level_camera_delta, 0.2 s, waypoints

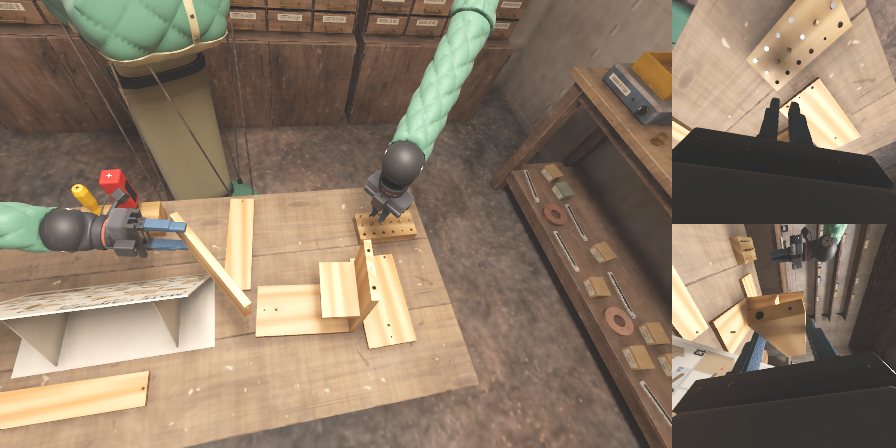R -240 637 327, 99 9 6, 9 -99 11, 56. L 209 710 463, 0 100 0, 71 0 -70, 14. Base. Camera 868, 11 85 51, 99 -13 0

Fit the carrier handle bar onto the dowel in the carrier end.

R525483492536519487490 L499499500500500500499 B500500500
